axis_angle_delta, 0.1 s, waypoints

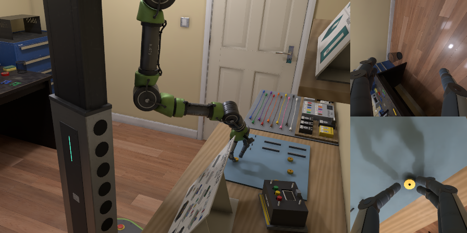R 368 -433 885, 0 1 -100, -96 29 0, 32, tips 0 -25 145, 12 24 147, -12 24 147. L 217 648 917, 54 41 -74, -62 -40 -67, 126, tips 0 75 145, 12 -74 147, -12 -74 147. Base. Camera -751 -1027 1620, 69 59 -41, 66 -75 3

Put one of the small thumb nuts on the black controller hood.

right position: 0.0 0.0 -0.8; rotation: -0.41 0.90 -0.15 0.2; thumb: 0.0 0.0 0.0; index: 0.0 0.0 0.0; middle: 0.0 0.0 0.0
left position: 0.0 0.0 0.0; rotation: -0.52 0.69 -0.50 0.2
base: 0.0 0.0 0.0
